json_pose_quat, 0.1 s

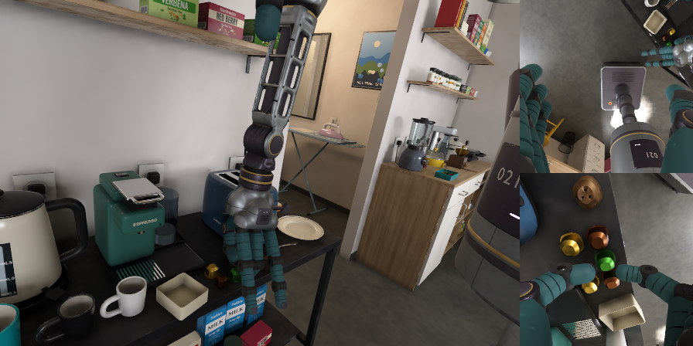R 631 -173 32, 7 8 -99, -50 86 4, 31, tips 0 -32 208, 37 162 209, 0 27 210, -37 160 211. L 621 203 581, 0 0 -100, 0 -100 0, 202, tips 0 120 232, 37 -117 234, 0 -117 234, -37 -117 234. Camera 601 461 502, 1 -95 -30, -99 -5 13
{"right": {"position": [0.631, -0.173, 0.032], "rotation": [0.042, -0.260, 0.964, 0.031], "gripper": 0.031, "thumb": [0.000, -0.032, 0.208], "index": [0.037, 0.162, 0.209], "middle": [0.000, 0.027, 0.210], "ring": [-0.037, 0.160, 0.211]}, "left": {"position": [0.621, 0.203, 0.581], "rotation": [0.000, -1.000, 0.000, 0.001], "gripper": 0.202, "thumb": [0.000, 0.120, 0.232], "index": [0.037, -0.117, 0.234], "middle": [0.000, -0.117, 0.234], "ring": [-0.037, -0.117, 0.234]}}

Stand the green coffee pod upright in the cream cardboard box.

{"right": {"position": [0.631, -0.174, 0.020], "rotation": [0.044, -0.260, 0.964, 0.030], "gripper": 0.016, "thumb": [0.000, -0.021, 0.209], "index": [0.037, 0.164, 0.207], "middle": [0.000, 0.023, 0.211], "ring": [-0.037, 0.164, 0.207]}}
